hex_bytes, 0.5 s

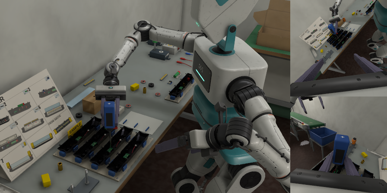R -122 850 1197, 3 44 -90, -100 0 -3, 42. L 117 722 879, -53 67 53, 84 34 41, 128. Base. Camera 1009, 1 52 86, 100 -3 0

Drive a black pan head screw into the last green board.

7F27FF807800800800C09800800800800800800000800800800
